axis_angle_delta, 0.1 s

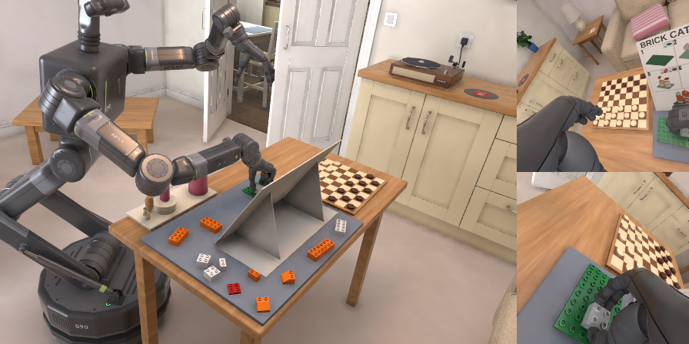R 610 -28 42, 0 0 -100, 64 76 0, 26, tips 16 25 124, 24 65 126, 6 66 125, -10 43 56, -22 42 51. L 558 102 384, 0 0 -100, -100 0 0, 96, tips 15 12 123, 21 -106 124, 4 -106 125, -13 -107 122, -28 -104 102. Base. Camera 602 -1256 785, 0 87 -49, 100 4 8

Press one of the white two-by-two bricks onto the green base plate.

right position: 0.0 0.0 -0.8; gripper: 1.1; thumb: 0.3 3.1 -1.1; index: -0.2 -1.7 -0.6; middle: 0.0 -1.2 -0.5; ring: 0.0 0.0 -0.1; little: 0.0 0.0 0.0
left position: 0.0 0.0 0.0
base: 0.0 0.0 0.0
